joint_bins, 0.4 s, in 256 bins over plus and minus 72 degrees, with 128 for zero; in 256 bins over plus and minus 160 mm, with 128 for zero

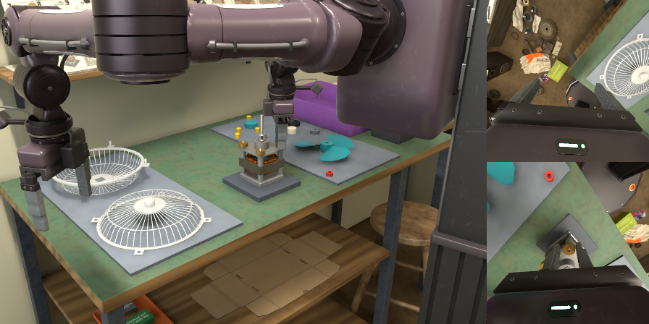R joints 97 39 -112 118 -71 -4 128, 389 -137 123, 0 0 -100, -63 78 0, 31. L joints 114 76 -119 93 -84 6 125, 444 461 196, 0 0 -100, 33 -95 0, 110. Torso joints 778. Base. Camera -218 866 589, 54 -74 -41, -81 -58 -1

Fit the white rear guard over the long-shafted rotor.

140 132 126 133 126 137 135 140 133 113 121 125 128 137 110 162 127 128 128 128
